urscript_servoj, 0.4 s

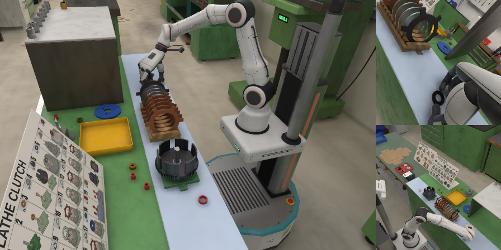R joints 53 19 99 22 74 -122, 487 -345 832, 0 0 -100, 89 47 0, 24, tips 23 34 155, 24 98 155, 9 62 106, -14 57 94, -30 56 84. Torso joints 338. Base. Camera 718 904 1498, -27 -76 -59, -95 31 4
servoj([0.9312, 0.3250, 1.7334, 0.3770, 1.2921, -2.1300])
rq_move(210)
set_thumb([0.023, 0.034, 0.155])
set_index([0.024, 0.098, 0.155])
set_middle([0.009, 0.062, 0.106])
set_ring([-0.014, 0.057, 0.094])
set_little([-0.030, 0.056, 0.084])
set_torso([0.338])
set_base([0.000, 0.000, 0.0000])

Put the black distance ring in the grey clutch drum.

servoj([0.9309, 0.3235, 1.7326, 0.3733, 1.2941, -2.1281])
rq_move(214)
set_thumb([0.024, 0.037, 0.155])
set_index([0.024, 0.097, 0.157])
